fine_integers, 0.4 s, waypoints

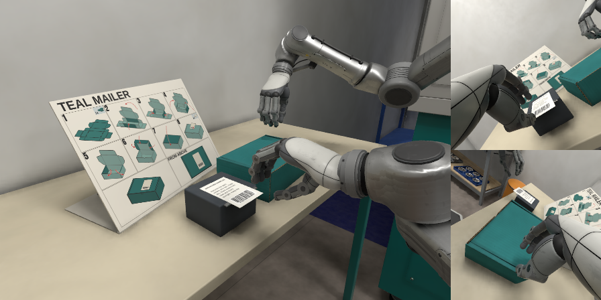R 634 -214 140, -7 1 -100, 4 100 0, 32, tips 15 27 134, 25 75 136, 7 74 136, -11 75 131. L 456 160 131, 63 -8 -77, -76 9 -64, 27, tips 15 -29 134, 25 -73 135, 7 -72 135, -12 -73 132. Base. Camera 252 580 372, 56 -75 -36, -81 -59 -1
63352,-21396,13984,-622,-30732,-59,3157,1466,2675,13397,2512,7471,13568,658,7432,13565,-1111,7517,13134,45558,16039,13060,-17223,19401,-7009,2720,1502,-2894,13394,2491,-7250,13518,653,-7218,13483,-1161,-7326,13175,0,0,0

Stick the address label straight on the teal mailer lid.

63311,-21379,14002,-620,-30737,-68,3148,1470,2653,13399,2529,7466,13483,655,7424,13568,-1114,7510,13138,49289,15700,8372,-16681,18771,-7732,2724,1513,-2861,13401,2497,-7270,13523,651,-7237,13453,-1167,-7377,13178,7,0,-1
